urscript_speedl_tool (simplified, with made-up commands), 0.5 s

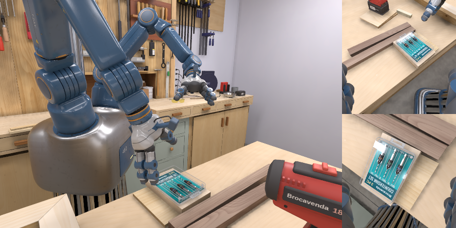R -22 237 478, 39 90 17, -40 33 -85, 115, tips 0 -72 116, 15 70 117, -15 70 117. L 97 135 787, 0 58 -81, -100 -6 -4, 115, tips 0 72 116, 15 -71 117, -15 -70 117. Camera 403, 0 25 97, 100 -2 0

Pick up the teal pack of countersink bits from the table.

right: speedl(in_tool([0.016, -0.072, 0.069, -0.51, -0.18, 0.43]), a=5)
right: rq_move(0)
right: set_thumb([0.000, 0.000, 0.000])
right: set_index([0.000, 0.000, 0.000])
right: set_middle([0.000, 0.000, 0.000])
left: speedl(in_tool([-0.004, -0.046, -0.140, -0.20, 0.47, 0.32]), a=5)
left: rq_move(0)
left: set_thumb([0.000, 0.000, 0.000])
left: set_index([0.000, 0.000, 0.000])
left: set_middle([0.000, 0.000, 0.000])
